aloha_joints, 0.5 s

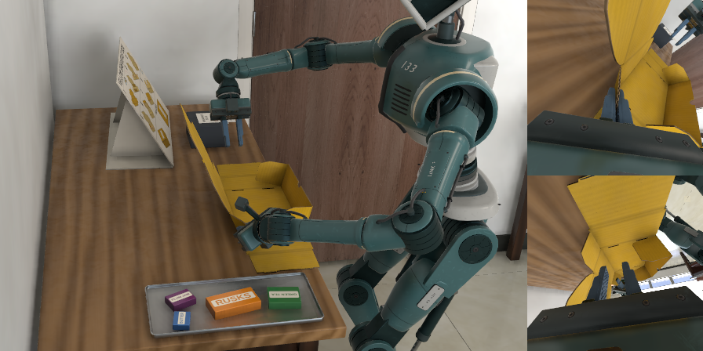R joints 66 46 -71 74 115 -77 -79, 515 -188 110, -12 65 -75, -99 -17 1, 26. L joints 40 56 -65 92 -55 32 -51, 498 168 45, 36 -80 -48, -76 -55 34, 2. Torso joints 402. Base. Camera 577 1699 976, -7 -89 -46, -100 6 4
[0.704, 0.986, -1.135, 1.608, -0.959, 0.560, -0.899, 0.02, 1.146, 0.795, -1.232, 1.289, 1.999, -1.350, -1.383, 0.23, 0.402, 0.000, 0.000, 0.000]

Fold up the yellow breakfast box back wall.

[0.507, 0.990, -1.015, 1.692, -0.981, 0.380, -1.284, 0.00, 1.150, 0.620, -1.188, 0.869, 2.120, -1.473, -1.635, 0.23, 0.401, 0.000, 0.000, 0.000]
